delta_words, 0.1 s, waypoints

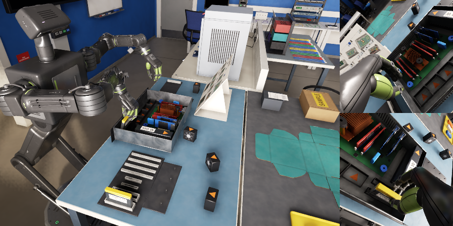R -191 639 918, -24 97 2, 92 24 -31, 10, tips 14 33 124, 24 58 125, 5 57 125, -10 43 56, -22 41 51. L -80 553 1194, 1 100 0, -84 1 54, 13, tips 15 -33 125, 24 -61 125, 7 -61 125, -10 -40 66, -22 -39 60. Base. Camera 745, 2 56 83, 100 -3 0

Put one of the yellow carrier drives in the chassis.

R right 2 down 8 away 1 tipaway 1 close 10t500516495i499494498m500490495r500500500l500500500 L right 0 tipaway 0t500501499i500500500r500500499l500500500 B500500500
